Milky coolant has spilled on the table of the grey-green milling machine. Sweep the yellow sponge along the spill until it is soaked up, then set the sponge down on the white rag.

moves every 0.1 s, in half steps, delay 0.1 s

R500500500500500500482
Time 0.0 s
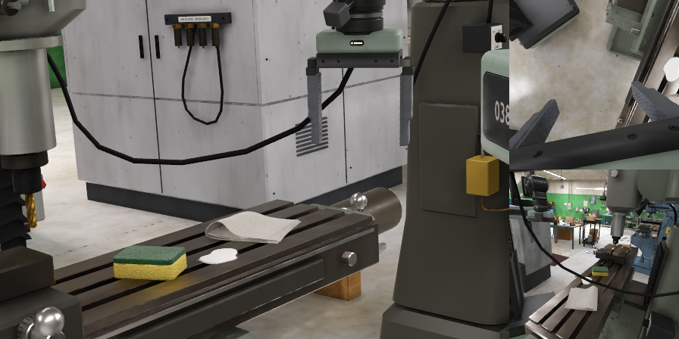C512 R538557538499600504404498527110e545490511

R495500489496502501500
R486500473488506503500
R476498458482512505500
R468496447476516507500
R464492440472518509500
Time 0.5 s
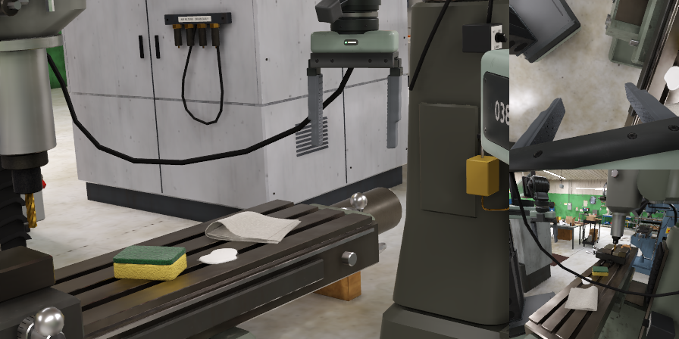C512 R533556530495600492406498535092e543490511

R460488438471518510500
R456484443472518512500
R452480448472518512500
R447478451473520514500
R443474456474520515500
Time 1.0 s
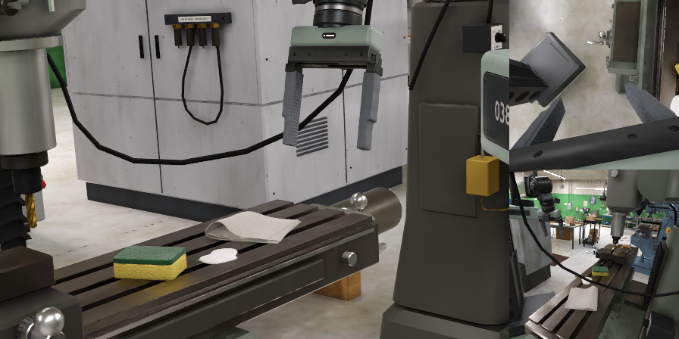C512 R521552515481594470414499551092e541490511

R441472463477522516500
R438470470477522516500
R435468476477524516500
R433468483480524516500
R431468491482526517500
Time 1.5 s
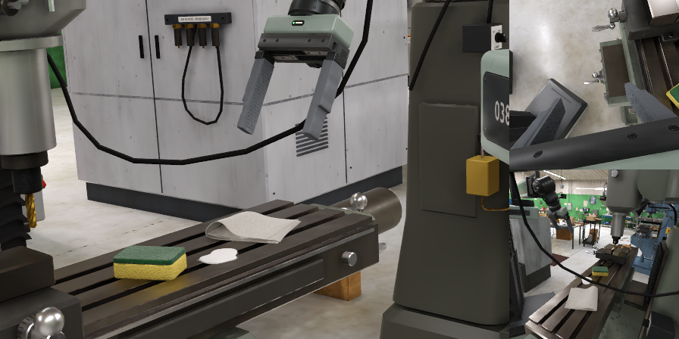C512 R504545508462583459426500568092e538490511

R431470501486528515500
R434474513489530512500
R439480525492532510500
R443484534496534508500
R447488539497534507500
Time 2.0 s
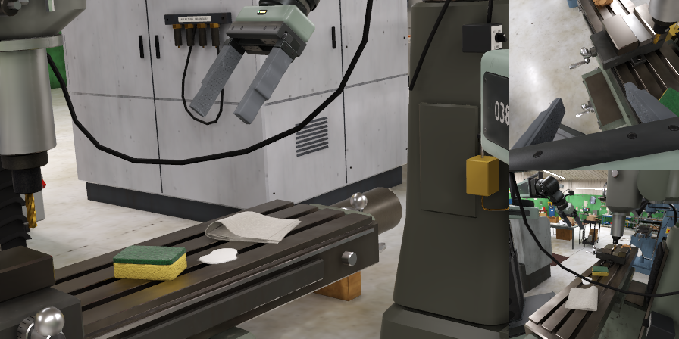C512 R487539512443574465448500585092e534490512

R450490544499534506500
R454492546499534506500
R455492548499536506500
R459490550499536506500
R461490553499536506500
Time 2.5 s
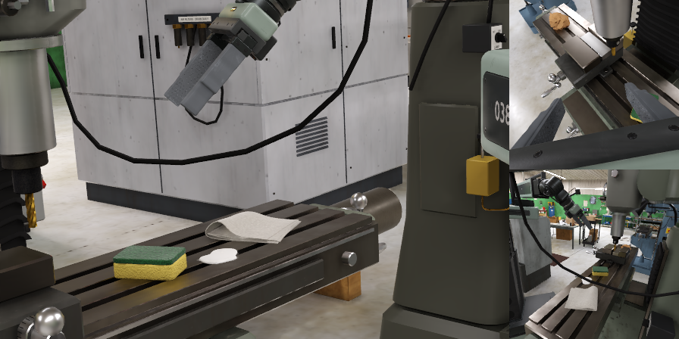C512 R475537524431571484477500597092e530490512

R464490554499534506500
R467488554500534507500
R471488556500534507500
R475486559502534506500
R477486559503534508500
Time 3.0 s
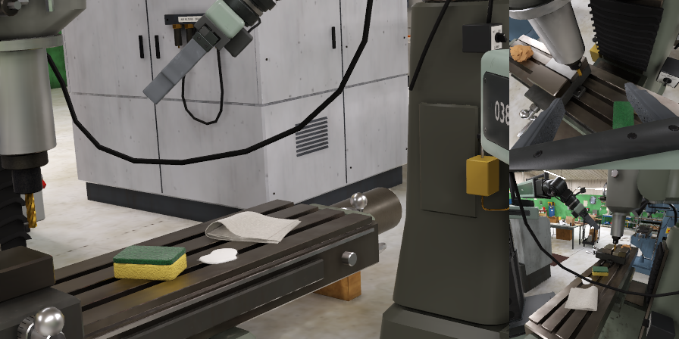C512 R467534539426567506508501600092e526489512

R482488551503532508500
R488490542502526506500
R493492529501518504500
R497496514501508502500
R499498503
